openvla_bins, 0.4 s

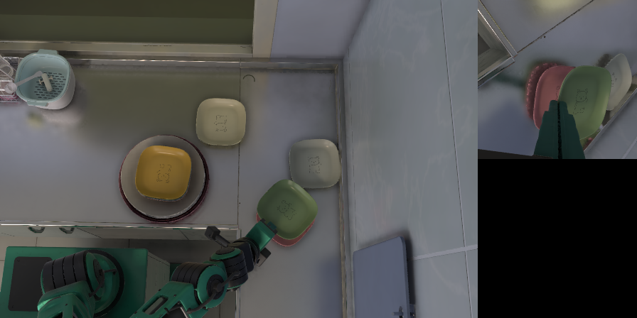R 78 177 1279, 36 -17 92, 58 -73 -36, 1. Camera 2217, 0 -26 -97

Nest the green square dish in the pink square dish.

127 135 135 128 128 128 0
